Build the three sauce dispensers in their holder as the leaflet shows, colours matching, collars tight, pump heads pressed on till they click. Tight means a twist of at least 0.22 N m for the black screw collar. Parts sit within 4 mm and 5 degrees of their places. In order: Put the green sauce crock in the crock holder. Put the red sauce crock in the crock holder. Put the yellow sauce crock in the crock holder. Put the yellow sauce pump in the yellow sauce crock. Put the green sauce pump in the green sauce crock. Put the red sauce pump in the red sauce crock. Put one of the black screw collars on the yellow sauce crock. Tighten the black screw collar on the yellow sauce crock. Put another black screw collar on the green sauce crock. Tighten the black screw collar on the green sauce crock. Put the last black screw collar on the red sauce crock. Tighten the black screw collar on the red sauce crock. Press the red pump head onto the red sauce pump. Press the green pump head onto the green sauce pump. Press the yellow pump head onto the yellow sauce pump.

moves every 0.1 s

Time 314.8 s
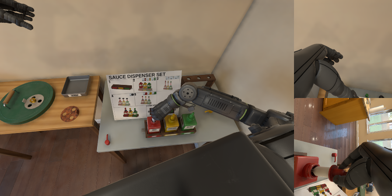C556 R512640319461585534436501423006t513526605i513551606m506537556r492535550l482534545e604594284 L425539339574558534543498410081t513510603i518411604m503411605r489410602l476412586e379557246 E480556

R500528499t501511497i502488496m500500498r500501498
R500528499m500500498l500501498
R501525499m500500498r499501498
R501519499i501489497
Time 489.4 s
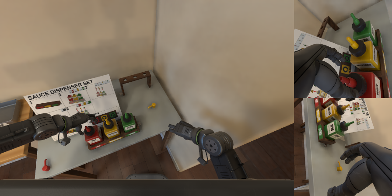C555 R539645302505593537410488543062t512502604i520577605m505576605r492534555l482533550e575619209 L431645309502600498444500417061t513497605i520424605m505423605r491466555l482467549e374563244 E500555

R479439539496534528500e479517538 L550449508490497484500
R479437540496535529500e487515546 L558452510488497481500
R479437541496536530500e486513552 L559457510489497481500
R479437540496535529500e483510557 L553463509490497483500
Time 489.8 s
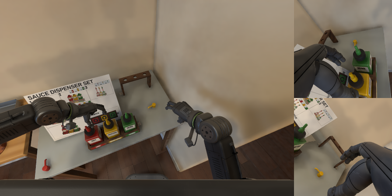C555 R530622317487594533446465577062t512502604i520577605m505576605r492534555l482533550e568624223 L450627312523596485447500415062t513498605i520423605m505423605r492466555l482467550e375569248 E500555

R480442536496532527500e483506558 L540471506492498487500
R482449530497528524500e486502555 L528480504494499490500
R487461522498522519500e491500544 L516488501
R491472515499516513500e496498533
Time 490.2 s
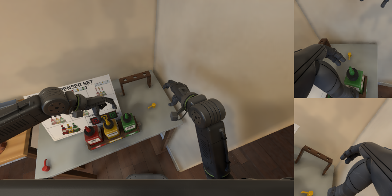C555 R524605328473589536486459590062t512502604i520577605m505576605r492534555l482533550e563626241 L462619314535591478448499414062t513498605i520423605m505423605r492466555l482467550e379576253 E500555

R496484508500509507500e499498520
hold
hold
hold
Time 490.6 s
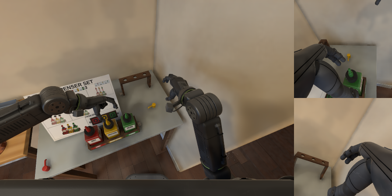C555 R522601331470588538496459591062t512502604i520577605m505576605r492534555l482533550e563625246 L462618314536591478448500414062t513498605i520423605m505423605r492466555l482467550e379576253 E500555

hold
B501500502
B504500509
B509499518
B514498528
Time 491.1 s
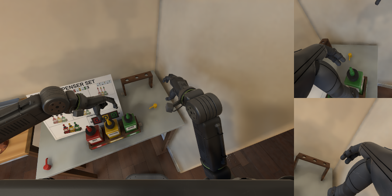C555 R522601331470588538496459591062t512502604i520577605m505576605r492534555l482533550e563625247 L462618314536591478448500414062t513498605i520423605m505423605r492466555l482467550e379576254 E500555

B519498537
B524498546
B528498554
B531498562
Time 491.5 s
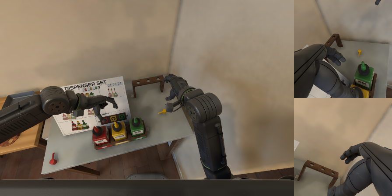C555 R522601331470588538496459591062t512502604i520577605m505576605r492534555l482533550e563625247 L462618314536591478448500414062t513498605i520423605m505423605r492466555l482467550e379576254 E500555

B534498568
B536498574
B539498578
B541498581
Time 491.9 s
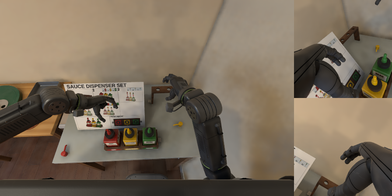C555 R522601331470588538495459591062t512502604i520577605m505576605r492534555l482533550e563625247 L462618314536591478448500414062t513498605i520423605m505423605r492466555l482467550e379576253 E500555

B542498583
B542498584
B541498584
B541498582
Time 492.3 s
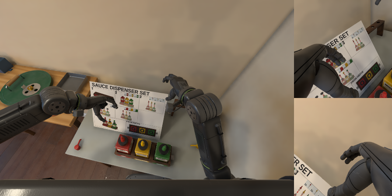C555 R522601331470588538496459591062t512502604i520577605m505576605r492534555l482533550e563625246 L462618313536591478448500414062t513498605i520423605m505423605r492466555l482467550e378576253 E500555

B540498579
B538498575
B535498570
B532498564
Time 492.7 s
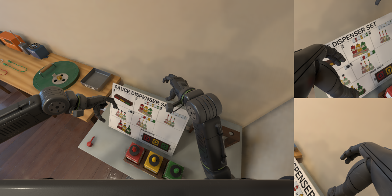C555 R522601331470588538495459591062t512502604i520577605m505576605r492534555l482533550e563625246 L462618313536591478448500414062t513498605i520423605m505423605r492466555l482467550e379576252 E500555

B528498558
B525498550
B521498541
B516498532
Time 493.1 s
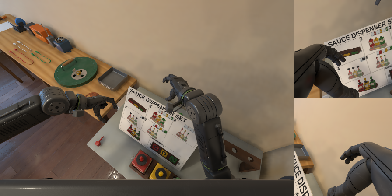C555 R522601330470588538495459591062t512502604i520577605m505576605r492534555l482533550e563625246 L462618313536591478448500414062t513498605i520423605m505423605r492466555l482467550e379576253 E500555

B511499523
B506499513
hold
hold
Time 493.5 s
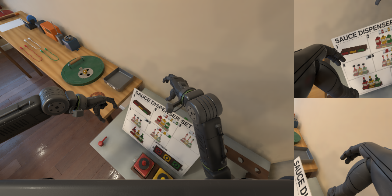C555 R522601330470588538495459591062t512502604i520577605m505576605r492534555l482533550e563625246 L462618313536591478448500414062t513498605i520423605m505423605r492466555l482467550e379576252 E500555

hold
hold
hold
L501500500
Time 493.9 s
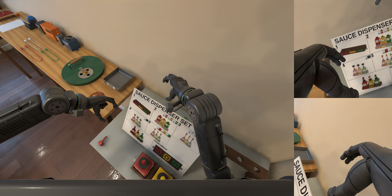C555 R522601331470588538495459591062t512502604i520577605m505576605r492534555l482533550e563625247 L462618314536591478448500414062t513498605i520423605m505423605r492466555l482467550e379576253 E500555

hold
hold
L499503497500496500500t500498500i500502500m500502500
L496509496500490501500t500496500i500505500m500505500
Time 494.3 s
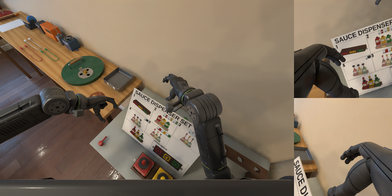C555 R522601331470588538495459591062t512502604i520577605m505576605r492534555l482533550e563625246 L462619314536591479449500414061t513497605i520424605m505423605r492466555l482467550e379576253 E500555

L491520494499481502500t500496500
L487529491499472502500t500496500i500504500m500504500
L482538487499464503500t500492500i500504500m500503500
L480543485500458503500t500499500i500501500m500501500
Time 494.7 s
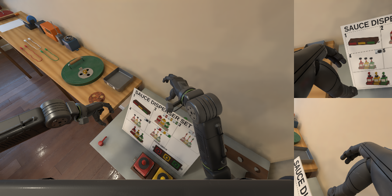C555 R522601331470588538495459591062t512502604i520577605m505576605r492534555l482533550e563625246 L458628312539591488475498403050t513492605i520429605m505429605r492466555l482467550e378576247 E500555

L478547484500454503500t500495500i500503500m500503500
L478548485500452503500t500502500i500499500m501500500
L477549485499451504500
L477550485499450504500m500499500
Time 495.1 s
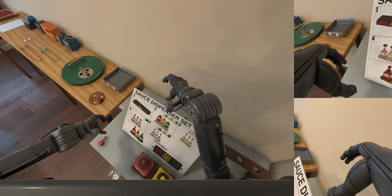C555 R522601331470588538495459591062t512502604i520577605m505576605r492534555l482533550e563625247 L450644308537592507527496404048t513491605i520430605m506430605r492466555l482467550e382588235 E500555

L478550485499450504500
L478550485499450505500
L479551485499451505500e562552466
L480551486499453505500e574549466
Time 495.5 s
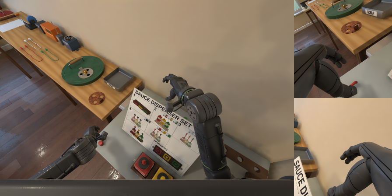C555 R522601331470588538495459591062t512502604i520577605m505576605r492534555l482533550e563625247 L442660305525594524575497434050t513492605i520429605m505430605r492466555l482467550e399606223 E500555

L483549487499459504500e578543469
L487545488498466503500e576534475
L491536490498477502500e562523484
L495527493499485502500e547515490
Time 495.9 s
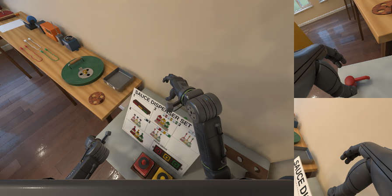C555 R522601331470588538496459591062t512502604i520577605m505576605r492534555l482533550e563625247 L436675301511595530595499469050t513492605i520429605m505430605r492466555l482467550e422618214 E500555

L497516496e529508495
L499508498
hold
hold
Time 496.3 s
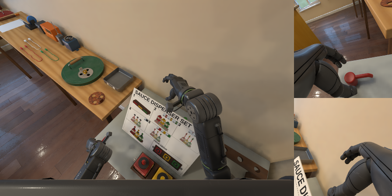C555 R522601331470588538496459591062t512502604i520577605m505576605r492534555l482533550e563625247 L435680301508595530597500475050t513492605i520429605m505430605r492466555l482467550e429620212 E500555

hold
L500506500t500498500i500503500m500503500e509502500
L500513501t500492500i500508500m500508500e516504500
L501519502499500500500t500488500i500512500m500512500e517505502
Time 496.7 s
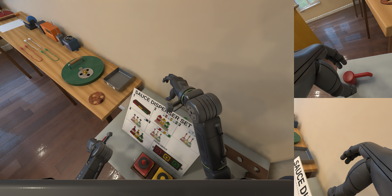C555 R522601331470588538496459591062t512502604i520577605m505576605r492534555l482533550e563625247 L435682301508595530597500475041t513488605i520434605m505434605r492466555l482467550e431620212 E500555

L501519501t500489500i500512500m500512500e511504505
L500514501t500489500i500512500m500512500
L500507500t500491500i500505500m500505500
Lt500499500i500505500
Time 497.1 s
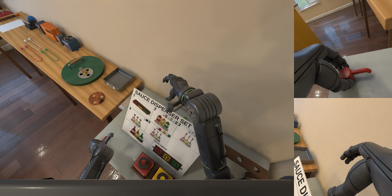C555 R522601331470588538496459591062t512502604i520577605m505576605r492534555l482533550e563625247 L435687302508595530597500475021t513479605i520445606m505444606r492466555l482467550e434622214 E500555

Lt500490497i499504499m500505498r500500499
Lt501480492i499510496m500510495r500500497l500500498
Lt502474489i498512495m499512494
Lt502475491m499512495
Lt501480494i498509498m499510497r500500498l501500498
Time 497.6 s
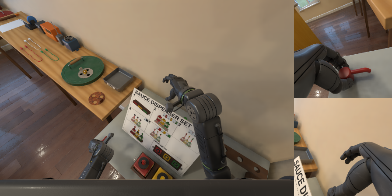C555 R522601331470588538496459591062t512502604i520577605m505576605r492534555l482533550e563625247 L435687302508595530597500475018t513477604i520446605m505446604r492466553l482467548e434622213 E500555

Lt501479493i499511497m500511496r500500498
Lr500500498l501500498
Lt502477491i498512496m500512495r500500498l500500498
Lt501482494i498509497m500510497r500500498
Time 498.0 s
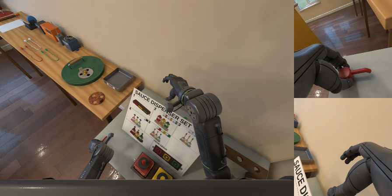C555 R522601331470588538496459591062t512502604i520577605m505576605r492534555l482533550e563625247 L435687302507595530597500475018t513477604i520447605m505446605r492466551l483467546e434622214 E500555

L501497500500501499500r500500498l500500498
L503491501501503499500t501479493i499510497m500511496r500499498
L506480503501509499500t501482494i499509497m500510496l500499499
L511468505501517499500t501484495i499508497m500509496l500499499
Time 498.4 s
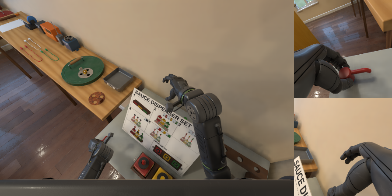C555 R522601331470588538496459591062t512502604i520577605m505576605r492534555l482533550e563625247 L436684302509595530596499472018t513477604i520447605m505446605r492466548l482467544e433621213 E500555

L517457509502527498500r500499499
L524449512502536497500t501482494l500499499e451483500
L529444514503543496500t502479493i498509497m499511496e440479510
L531441516503547496500t502475491i498512496m499513495r499499499e433475521
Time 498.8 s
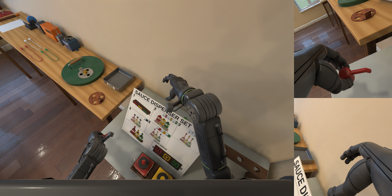C555 R522601331470588538496459591062t512502604i520577605m505576605r492534555l482533550e563625247 L443669306522594526580498440018t513477604i520447605m506446605r492465547l482465543e419616212 E500555

L532440516503549495500t502474490m499513494e433471532
L533440517503550495500e434466544
L532443516503547495500r500499500e441463550
L529447515503543496500t503475491
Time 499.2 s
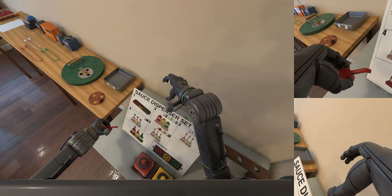C555 R522601331470588538495459591062t512502604i520577605m505576605r492534555l482533550e563625247 L455649311537592512536498407018t513477604i521447605m505446605r491464547l482465543e399606225 E500555

L524456511502535497500
L518467508501526497500t502477492i497511497m499512495
L511478505501517498500
L506488502t502478493i498510497m500511496
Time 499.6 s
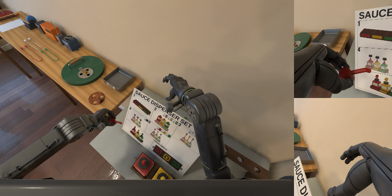C555 R522601331470588538496459591062t512502604i520577605m505576605r492534555l482533550e563625246 L462637314541591500503499400018t513477604i520447605m504446605r491464547l482465543e389598237 E500555

Lt502479493
Lt501486496i499507497m500507497
Lt501487496i499506498
Lt501487497
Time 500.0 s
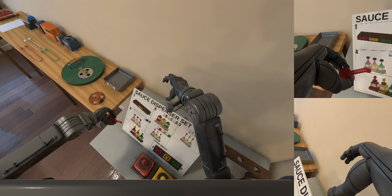C555 R522601331470588538495459591062t512502604i520577605m505576605r492534555l482533550e563625247 L462636314542591500500500400019t513478604i520447605m505446605r491464547l482465543e388597238 E500555

Lt501485496i499507498
L506500497500503500500t501483495i498508498m500509497
L517502493500510500500t501482495
L535504485500521501500
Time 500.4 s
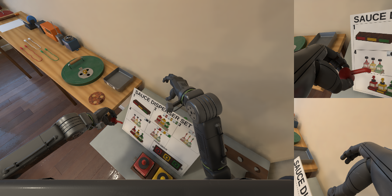C555 R522601331470588538495459591062t512502604i520577605m505576605r492534555l482533550e563625247 L464636313542591498496500400019t513478604i520447605m505446605r491464547l482465543e389597239 E500555

L553505476500534502500
L566503466501546503500t501481494i499510497m500510496
L572500457502557503500t502479493i499511496m500511495
L569497448503564503500t502478492e522505557
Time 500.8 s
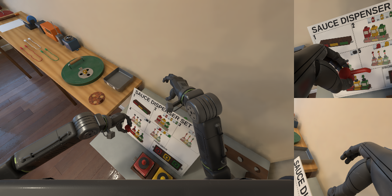C555 R522601331470588538496459591062t512502604i520577605m505576605r492534555l482533550e563625247 L483638303534592481452499412018t513477604i520447605m505446605r491464547l482465543e394601249 E500555

L561495443503569502500e524498564
L547494440503571502500e525490567
L531495443503569501500e525484565
L516497449503563500500e523480558
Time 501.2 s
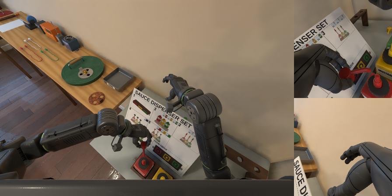C555 R522601331470588538496459591062t512502604i520577605m505576605r492534555l482533550e563625246 L499637284509594468404500472018t513477604i520447605m505446605r491464547l482465543e402600270 E500555

L505499458502554500500e520478549
L498499469502543500500t501479493e516480538
L496500480501529500500e511485525
L497500489e506492514
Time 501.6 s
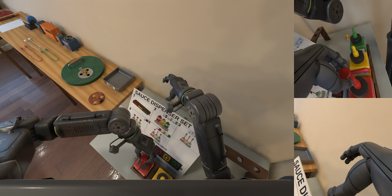C555 R522601331470588538496459591062t512502604i520577605m505576605r492534555l482533550e563625246 L499637272492595471403500525018t513477604i520447605m505446605r491464547l482465543e408594284 E500555

L498500495499506500500
Lt501486496i499507498m500508497
L500499498m500507497
hold
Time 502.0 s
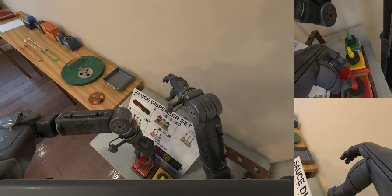C555 R522601331470588538496459591062t512502604i520577605m505576605r492534555l482533550e563625246 L499637271490595470405500530019t513478604i520447605m505446605r491464547l482465543e408593285 E500555

hold
L500500499501501500500
L500501499502503499500t501484496m500508497
L500502498504505499500
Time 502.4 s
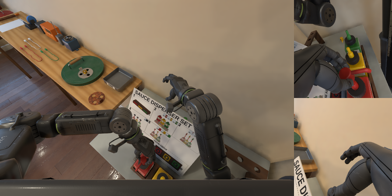C555 R522601331470588538496459591062t512502604i520577605m505576605r492534555l482533550e563625246 L499637271490595472405500532019t513478605i520447605m505446605r491464547l482465543e408593285 E500555

L500503498505505499500t501483495i498508497
L500505498504505499500
L500506499503503499500
L500506499
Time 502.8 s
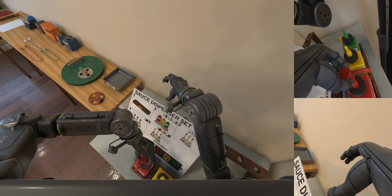C555 R522601331470588538496459591062t512502604i520577605m505576605r492534555l482533550e563625246 L499639271490597476407500537019t513478605i520447605m505446605r491464547l482465543e409593285 E500555

L500504499
L500503499
hold
hold
hold
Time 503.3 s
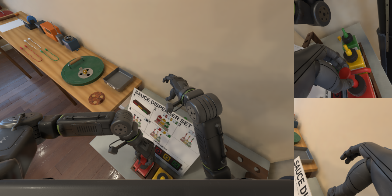C555 R522601331470588538496459591062t512502604i520577605m505576605r492534555l482533550e563625246 L499640271490597477407500537019t513478605i520447605m505446605r491464547l482465543e409593285 E500555

L500503499t501480493i499509497m500510496
L500506499t502478492i498510496m499511495
L500508499t502475491i498512496m499512495
L500510499m499513495
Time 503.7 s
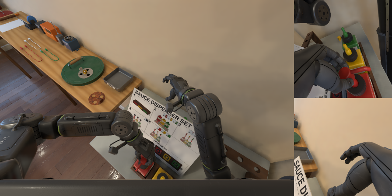C555 R522601331470588538495459591062t512502604i520577605m505576605r492534555l482533550e563625247 L499641271490597477407500537018t514477604i520447605m505446605r491464547l482465543e409594285 E500555

L500512499t501473489i498513495m500513494
L500512499t501472488i498514495
L500510499t501472489
L500507499m499513495
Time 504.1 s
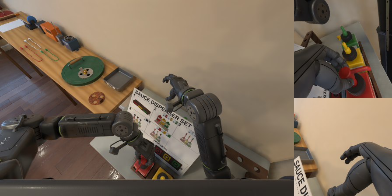C555 R522601331470588538495459591062t512502604i520577605m505576605r492534555l482533550e563625247 L499642272491597476407500537018t515477604i520447605m505447604r491464547l482465543e409595285 E500555

L500503499
L500498499
L500498499
hold
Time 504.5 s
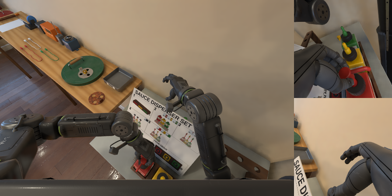C555 R522601331470588538495459591062t512502604i520577605m505576605r492534555l482533550e563625247 L499642271490597476407500537018t514477604i520447605m504446605r491464547l482465543e409594285 E500555

hold
Lt501475490i498513496
Lt500482495i499509498m501509497
Lt500483495i499508498m501508497
R503502500500499499500t500506500i500495500m500495500e510498501 Lt500491498i500504499m500504499
R509506501500496496500e527495503 L500500499500501500500t500499500i500500499m499500500
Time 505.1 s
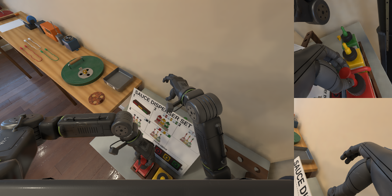C555 R522601331470588538495459591060t512503604i520576605m505576605r492534555l482533550e563625246 L499642271490597477407500537019t514478605i520446605m505446605r491464547l482465543e409594284 E500555

R519513502500491492500i500495500m500495500e547490503 Lt500501500i500499500m499499500
R531522505500485487500t500508500i500497500m500497500e561484499 L500499499i499499500m500499500
R541532507500480482500t500501500m500499500e571477494 L501499499t500501500i499498500m500498500
R549542508501475478500e576468491 Lt500502500i500498500m500497500
